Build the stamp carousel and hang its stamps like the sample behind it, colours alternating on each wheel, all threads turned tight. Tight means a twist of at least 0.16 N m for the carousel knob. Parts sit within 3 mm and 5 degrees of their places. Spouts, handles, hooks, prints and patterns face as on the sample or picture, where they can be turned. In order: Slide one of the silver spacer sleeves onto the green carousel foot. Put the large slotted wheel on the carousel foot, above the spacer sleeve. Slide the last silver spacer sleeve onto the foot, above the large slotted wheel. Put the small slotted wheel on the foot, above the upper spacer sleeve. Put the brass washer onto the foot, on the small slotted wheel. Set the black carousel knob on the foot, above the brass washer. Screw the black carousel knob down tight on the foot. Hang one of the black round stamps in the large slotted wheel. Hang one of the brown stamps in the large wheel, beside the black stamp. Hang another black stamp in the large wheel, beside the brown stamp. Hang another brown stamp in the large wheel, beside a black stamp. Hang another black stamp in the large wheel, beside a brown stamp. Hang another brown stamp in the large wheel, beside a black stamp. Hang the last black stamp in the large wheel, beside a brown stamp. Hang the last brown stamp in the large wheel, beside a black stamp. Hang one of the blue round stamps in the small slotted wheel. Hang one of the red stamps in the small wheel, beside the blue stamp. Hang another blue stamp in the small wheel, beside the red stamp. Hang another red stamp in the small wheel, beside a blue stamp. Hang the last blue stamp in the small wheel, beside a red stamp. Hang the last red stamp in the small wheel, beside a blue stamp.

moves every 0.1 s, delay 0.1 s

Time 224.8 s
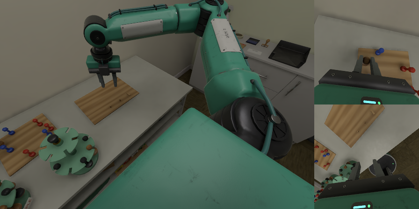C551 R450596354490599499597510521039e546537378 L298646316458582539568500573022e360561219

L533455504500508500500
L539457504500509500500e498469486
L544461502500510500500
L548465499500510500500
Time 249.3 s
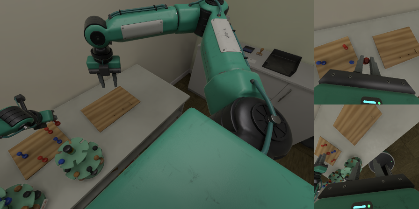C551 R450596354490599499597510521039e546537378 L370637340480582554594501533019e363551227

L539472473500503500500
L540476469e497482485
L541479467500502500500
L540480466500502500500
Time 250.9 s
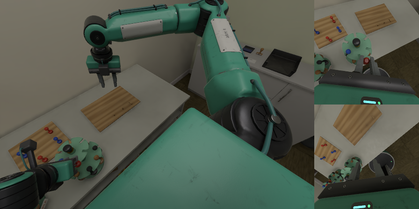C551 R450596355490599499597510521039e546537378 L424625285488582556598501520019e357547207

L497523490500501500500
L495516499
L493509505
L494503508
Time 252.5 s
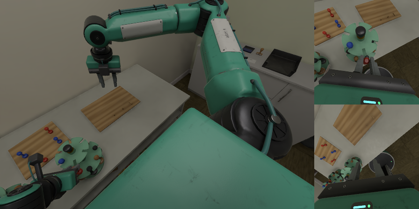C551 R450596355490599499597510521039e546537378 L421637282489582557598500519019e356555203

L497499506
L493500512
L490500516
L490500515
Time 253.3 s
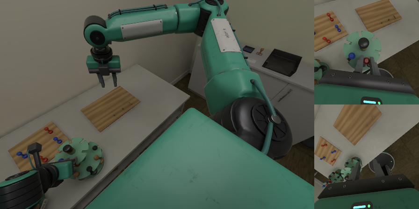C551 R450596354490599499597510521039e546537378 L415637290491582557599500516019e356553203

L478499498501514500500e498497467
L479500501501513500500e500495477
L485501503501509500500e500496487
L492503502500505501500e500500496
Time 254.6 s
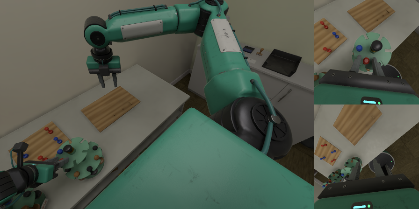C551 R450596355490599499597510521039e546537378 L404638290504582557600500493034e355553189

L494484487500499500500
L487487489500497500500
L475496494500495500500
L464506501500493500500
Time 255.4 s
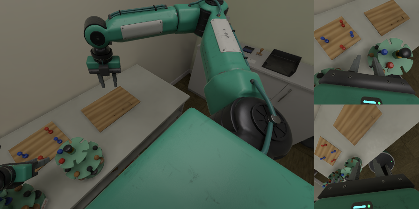C551 R450596355490599499597510521039e546537379 L382639291495582557600500509037e356551180

L468524534500488501500e498518536
L471525536500488501500e501521540
L473526537501489501500e503521543
Re497502500 L474526537501490500500
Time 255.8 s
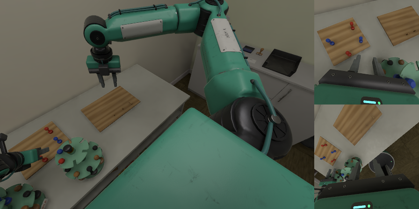C551 R450596354490599499597510521039e546537378 L368650305485582555597500526037e355557194

L476526535500490500500
L479524532500491500500
L484520527501494501500
L489518519501496501500
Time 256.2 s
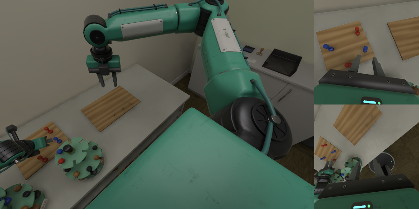C551 R450595354490599499597510521039e546537378 L358660319478582553592500538037e358565209

L494514512
L497509507500499500500
L499505503
hold
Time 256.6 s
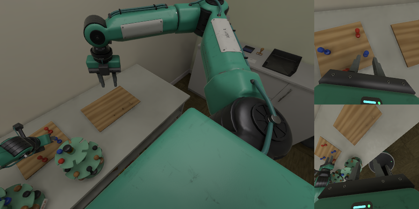C551 R450595354490599499597510521039e546537378 L355666324477582553591500541037e360570216

hold
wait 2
L499504502
L497511506
L496516509
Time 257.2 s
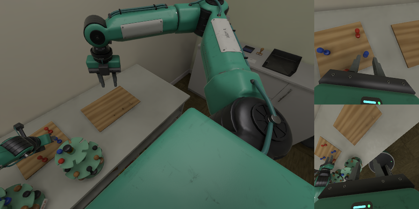C551 R450595354490599499597510521039e546537378 L355667325477582553591500541037e360571218

L496517511
L496515510
L497514508
L498511506
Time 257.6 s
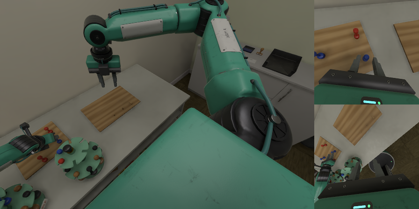C551 R450595354490599499597510521039e546537378 L353674330477582553591500541037e363575223

L499507504
L499503502
hold
hold
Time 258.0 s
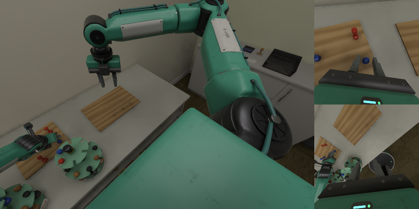C551 R450595354490599499597510521039e546537378 L352678332477582553591500541037e365578226

L501499498500500500479
hold
hold
hold
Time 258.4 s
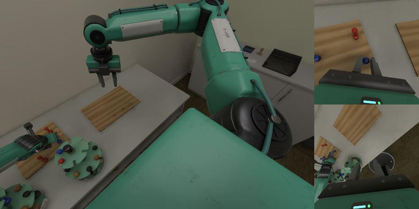C551 R450595354490599499597510521039e546537378 L352678332477582553591500541020e365578227

hold
L501499499500500500495
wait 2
L501490498
L502480495
L505469487500501500500e491477488
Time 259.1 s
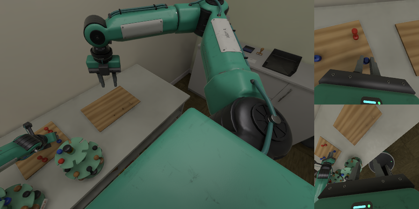C551 R450595354490599499597510521039e546537378 L352675332477582552591500541019e365577226

L509462478500502500500
L513460470500503500500
L517463464500503500500
L520466461500503500500
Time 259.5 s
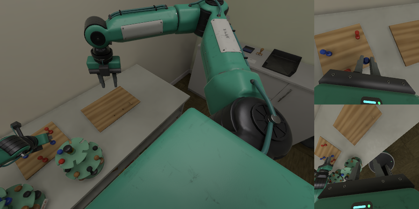C551 R450596354490599499597510521039e546537378 L356661322478582553593500538019e360567216

L523469460500504500500
L527473460500504499500
L530476460500503499500
L533479460500503500500e498490467
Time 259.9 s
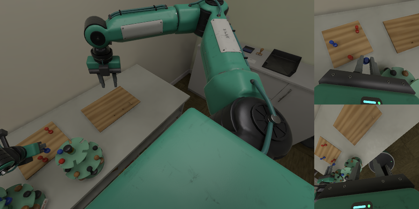C551 R450596354490599499597510521039e546537378 L366649306481582554594500533019e356559199

L535481461500504500500
L537484462499504500500
L539484464500503500500
L542487467500503500500
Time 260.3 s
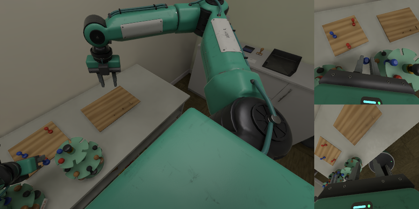C551 R450595355490599499597510521039e546537378 L380640291483582555596501529019e355555184

L546489471500504499500e501500488
L550491477499504499500
L551493483499503500500
L551496490500503500500
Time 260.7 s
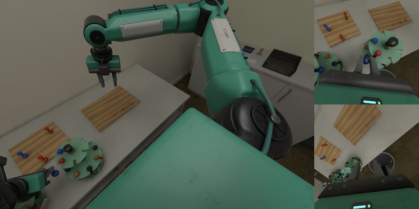C551 R450595355490599499597510521039e546537379 L400636280486582556597500524019e356556178

L549498495500503500500
L543499499500503500500
L534500502
L521501505500502500500
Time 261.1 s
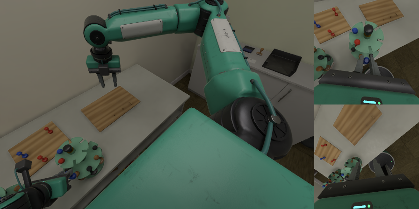C551 R450596355490599499597510521039e546537378 L418635278488582556598500520019e355562190

L510501508e501501518
L501502509e501497512
L497502508
L497500505
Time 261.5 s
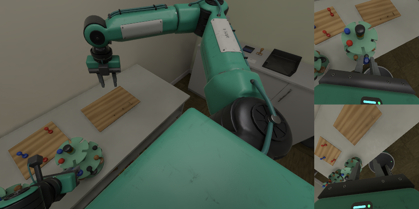C551 R450596355490599499597510521039e546537378 L422636282489582556598500519019e356564198

L499499501
hold
hold
L497499505
L492500512
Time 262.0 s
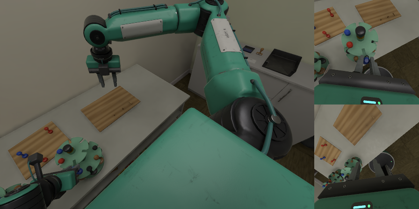C551 R450595355490599499597510521039e546537378 L421636282489582556598500519019e356563199

L490500516
L490500516
L490499511501502500500
L489499505501504500500
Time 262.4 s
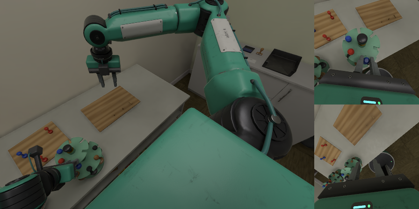C551 R450595355490599499597510521039e546537378 L417636288489582556598500519019e356562200

L485499498500508500500
L481500495500512500500
L478500498500514500500
L480500502500513500500
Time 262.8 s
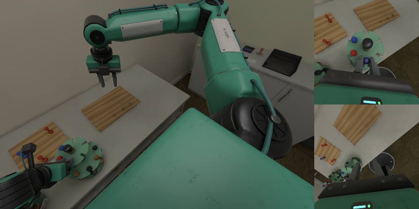C551 R450595355490599499597510521039e546537378 L411637289496582557600500508019e355557193

L485501503500509501500e500484495
L492502502501505501500
L497501501
L500500499500501500515
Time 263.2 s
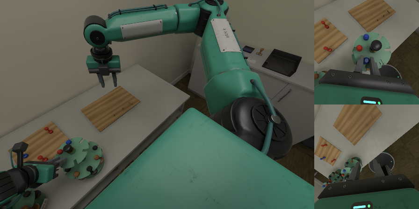C551 R450596355490599499597510521039e546537378 L404638290503582558600501494019e355552189

L501499499
hold
hold
hold
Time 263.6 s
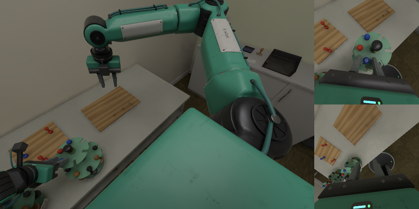C551 R450596355490599499597510521039e546537378 L404638290504582558600500493034e355552189

hold
L501492494
L500485489500500500503
L495483489500498500500
L488486492500497500500
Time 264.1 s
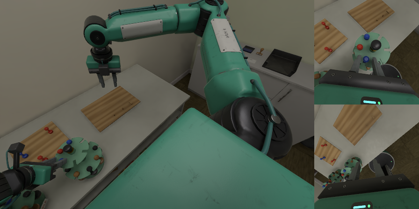C551 R450596354490599499597510521039e546537378 L404635288504582558600500493036e356550186

L476493501500494500500
L465501511500491500500
L459508520500488500500e499501511
L457512526500487500500e499504521
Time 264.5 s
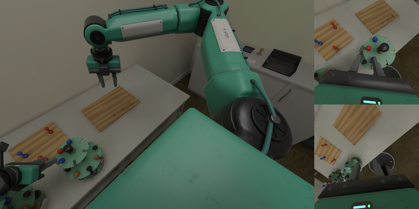C551 R450596355490599499597510521039e546537379 L394632289499582558600500501037e356547183

L459515529500486500500e499508527
L461517531500486500500
L462518533500486500500
L463519534500486500500
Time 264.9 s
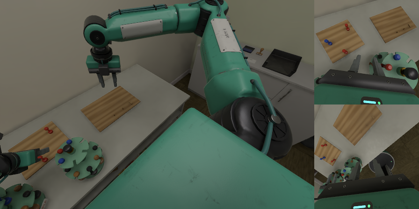C551 R450596355490599499597510521039e546537378 L379637299490582556598500518037e356550192

L464519534501486501500
L465519534501486501500
L465519535500486501500
L465519534500486500500e510516543
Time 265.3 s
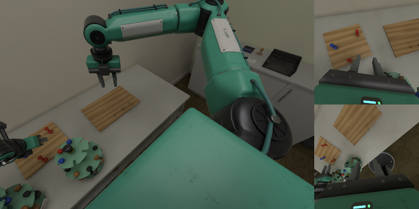C551 R450596354490599499597510521039e546537378 L361647315477582553592500540037e357557206

L465519534501486500500
L465519534501486501500
L467520531500487501500
L471518528500489500500
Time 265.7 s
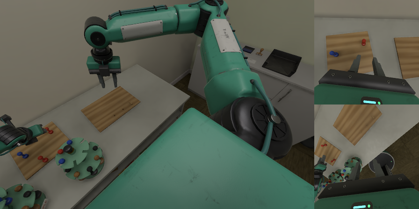C551 R450596354490599499597510521039e546537378 L346656330467582547582500557037e361565222

L477517522501492500500
L484516517501495501500
L490513510
L495509505
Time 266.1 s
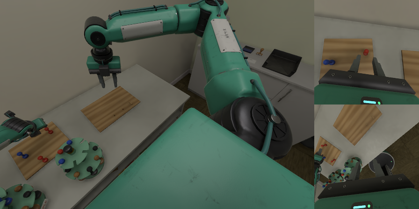C551 R450596354490599499597510521039e546537378 L336664340462582543574500567037e368573235

L498504501500500500500
L500501499
hold
hold
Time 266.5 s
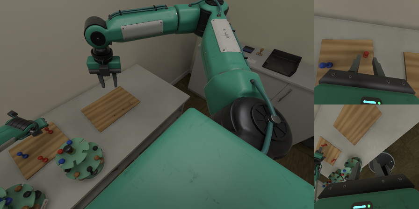C551 R450596354490599499597510521039e546537378 L334667342461582543574500567037e370576237

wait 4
L501498498
hold
hold
hold
L498505501
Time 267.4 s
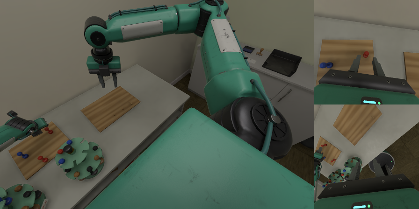C551 R450596354490599499597510521039e546537378 L334667342461582543574500567037e370576237

L496512504
L495516507
L494517508
L493516507
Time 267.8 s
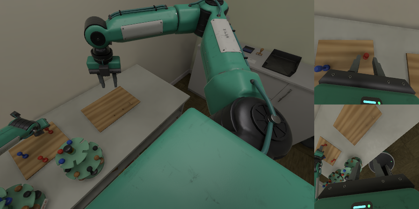C551 R450596354490599499597510521039e546537378 L332672344462582543574500567037e373580241

L494514506
L495510505
L497507502
L499502501
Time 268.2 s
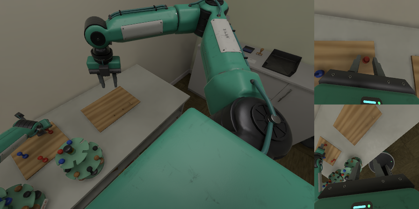C551 R450596354490599499597510521039e546537378 L329678347462582543574500567037e379587246

hold
L501498498
hold
hold
L501498498500500500479
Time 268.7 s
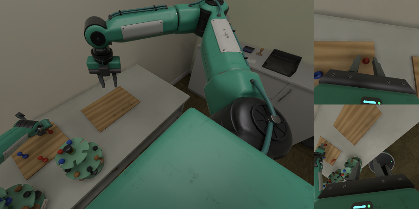C551 R450596354490599499597510521039e546537378 L329679348461582543574500567037e380588248

hold
hold
hold
hold
L501499498500500500495
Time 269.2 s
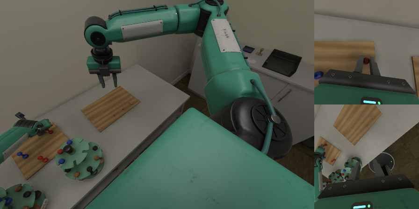C551 R450596354490599499597510521039e546537378 L329679348461582543574500567019e381588248

hold
hold
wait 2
L502489497
L504479494
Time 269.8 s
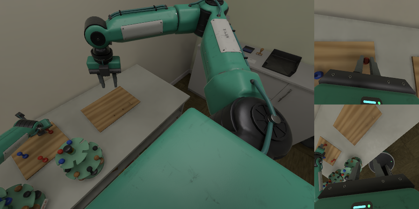C551 R450596354490599499597510521039e546537378 L329679348461582542574500567019e381589248

L511471487501502500500
L521470478500503500500
L528470469500505500500
L533472464500506500500
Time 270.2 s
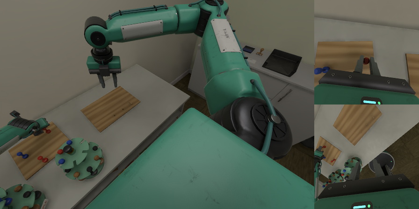C551 R450596354490599499597510521039e546537378 L333669343462581544575500566019e371578239

L536474462500506499500
L536475462500506499500
L536475462499507499500
L536475463499507500500
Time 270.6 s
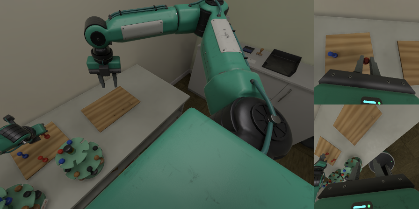C551 R450596354490599499597510521039e546537378 L347658329466581547581500559019e361566222

L536475463500506500500
Re498501500 L536475463500506500500e493483468
L536475463500507500500e494483470
L536476462499507500500e496484469
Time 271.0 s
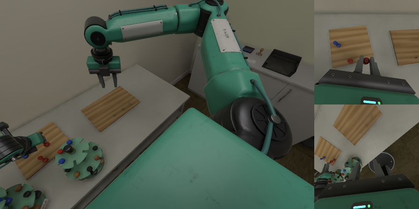C551 R450596354490599499597510521039e546537378 L362647314470581550586500551019e357559206

L536479461499507499500e497488468
L536483459500507499500e499493468
L536491457500507500500e499497467
L536499456499507500500
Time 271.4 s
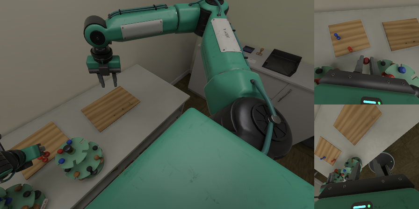C551 R450596354490599499597510521039e546537378 L377638298475581553591500543019e355553192

L535507457499507500500
L536515459500507500500
L541512468500507500500e502525481
L548504478500507500500e501524496
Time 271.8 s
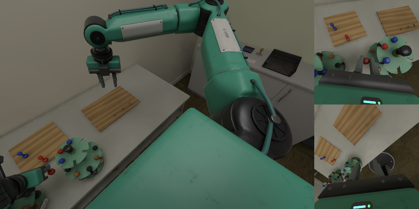C551 R450596355490599499597510521039e546537378 L391640281481582555594500533019e356557179

L551495490500507500500
L551488501500507500500
L545487507499506500500
L536489508499504500500
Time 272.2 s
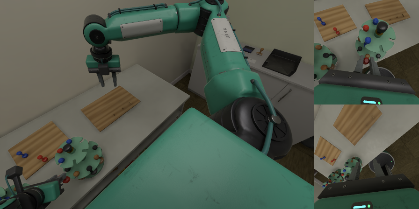C551 R450595355490599499597510521039e546537379 L411638276486581556597500524019e356564184

L522493510500503500500
L511496511
L502499511
L497500509
